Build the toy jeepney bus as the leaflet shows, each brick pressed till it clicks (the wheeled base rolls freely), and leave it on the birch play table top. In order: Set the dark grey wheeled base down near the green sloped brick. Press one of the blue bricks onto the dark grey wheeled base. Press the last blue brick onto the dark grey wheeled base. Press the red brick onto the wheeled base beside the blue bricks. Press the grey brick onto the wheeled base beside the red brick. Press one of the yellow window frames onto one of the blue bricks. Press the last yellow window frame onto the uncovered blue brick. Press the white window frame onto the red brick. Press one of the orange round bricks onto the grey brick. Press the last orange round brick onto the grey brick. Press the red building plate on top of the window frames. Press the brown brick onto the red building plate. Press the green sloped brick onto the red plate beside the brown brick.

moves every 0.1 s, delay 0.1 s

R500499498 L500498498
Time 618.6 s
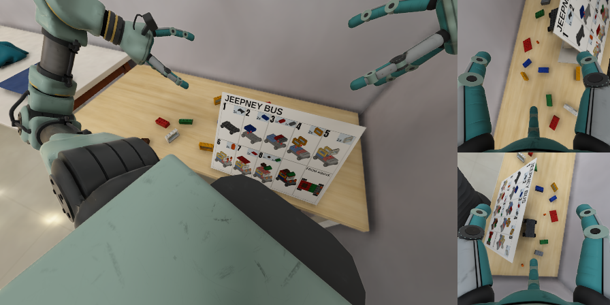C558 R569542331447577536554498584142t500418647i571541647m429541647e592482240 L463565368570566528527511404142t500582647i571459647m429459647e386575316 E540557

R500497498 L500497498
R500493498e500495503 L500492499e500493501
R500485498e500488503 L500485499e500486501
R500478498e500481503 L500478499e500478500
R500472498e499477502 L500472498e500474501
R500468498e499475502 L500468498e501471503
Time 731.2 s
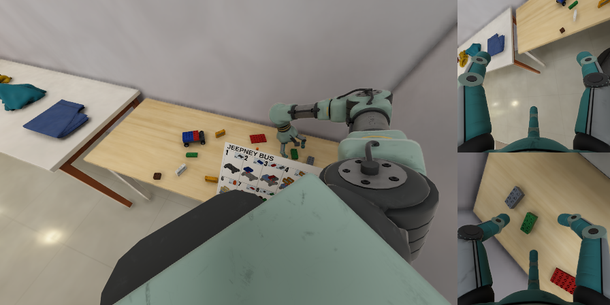C555 R588663368551585487418553522089t500448647i545526647m455526647e598572334 L359566239495566575599511496142t500582647i571459647m429459647e384576150 E468555

R564513486496514489500
R562515486496514489500
R552519489497511491500
R539522491498508493500
R523517494499505496500
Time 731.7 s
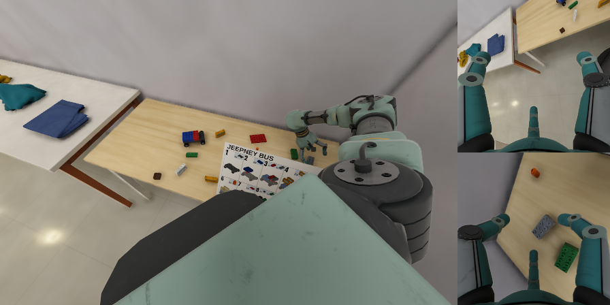C555 R613670363559575472432566533089t500448647i545526647m455526647e598577333 L358566239495566575599511496142t500582647i571459647m429459647e384576150 E468555

hold
hold
hold
hold
hold
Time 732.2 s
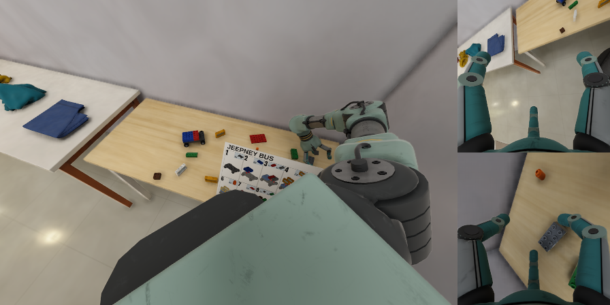C555 R616673362560574470434567534089t500448647i545526647m455526647e597579333 L358566239495566575599511496142t500582647i571459647m429459647e384576150 E468555

R500507502
R499516504499499500500
R499521504
R499520502
R500513500500499501500
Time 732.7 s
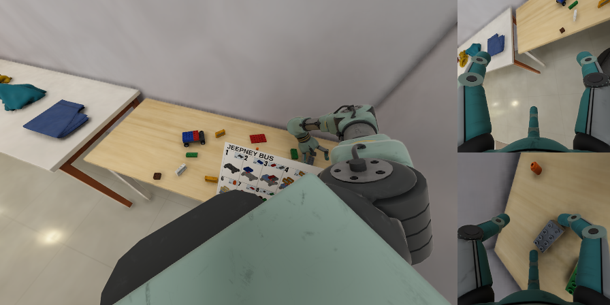C555 R615679363560574470434567533089t500448647i545526647m455526647e592585334 L358566239495566575599511496142t500582647i571459647m429459647e384576150 E468555

R501507500
hold
R501500499
hold
Rt500504500i497498500m504498500
Rt500512500i490494500m510494500
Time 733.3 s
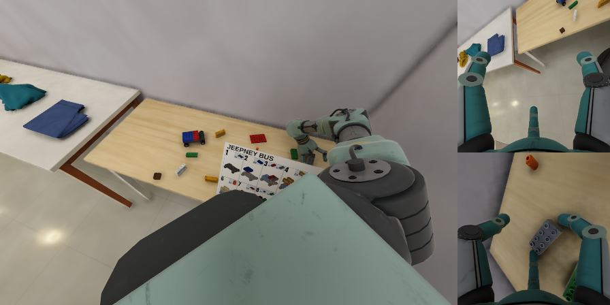C555 R616681364560575470433567532085t500449647i544526647m456525647e591586334 L358566239495566575599511496142t500582647i571459647m429459647e384576150 E468555

Rm510494500
Rt500511500i490494500m510495500
Rt500505498i492495498m508496498
Rt500513496i480489494m521489494
Rt500521492i468483487m532483487
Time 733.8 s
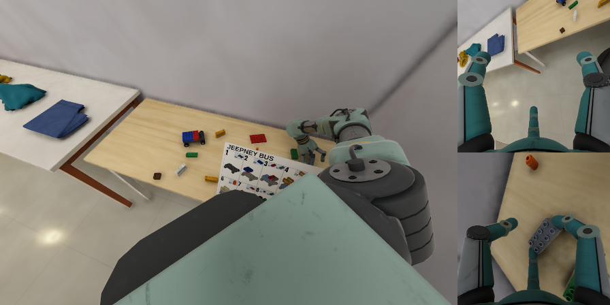C555 R616681364560575470433567532060t500467644i537516646m463516646e591586334 L358566239495566575599511496142t500582647i571459647m429459647e384576150 E468555

hold
R500498499t500506498i473492491m526492491
R500496499t500484507i496508502m504508502
R500492499t500482507i495510502m504510502
R500486499i495511502m505511502
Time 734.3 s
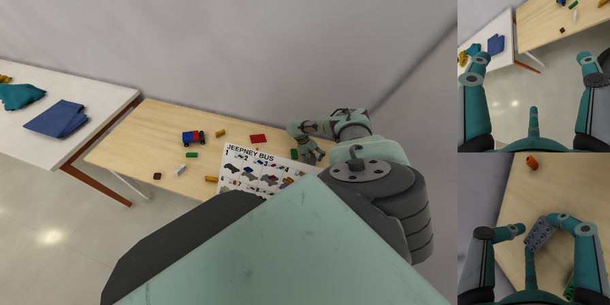C555 R616680363560575470433567533063t500465646i538517647m462518647e592585333 L358566239495566575599511496142t500582647i571459647m429459647e384576150 E468555

R500481499i493506500
R500476500i491505499m508504499
R501476500i490502499m509502499
R501482499i490501499m511500499
Ri489498498m512498498
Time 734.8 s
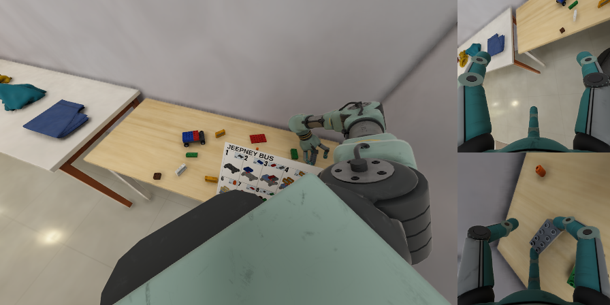C555 R616672364560575470433567532068t500463646i537524648m462524648e597579333 L358566239495566575599511496142t500582647i571459647m429459647e384576150 E468555

Ri488497498m513497498
Ri487496498m514496498
Ri486496497m514495497
R500498499i485495497m515494497
R500492499i484495497m516494497
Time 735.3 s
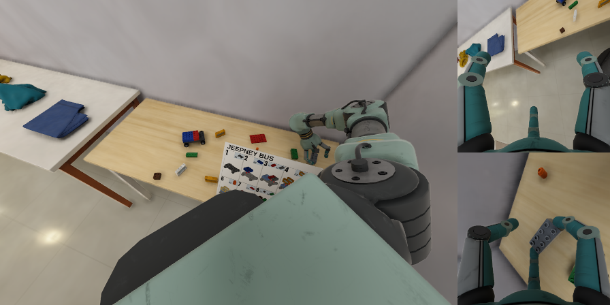C555 R616671363560575470433567532066t500463646i537522647m463521647e597578333 L358566239495566575599511496142t500582647i571459647m429459647e384576150 E468555

R500484499i484495496m517495496
R500479499i483495496m518495496
R501479499i482495496
R500485500i481496496m519495496
Ri480496496m520496495
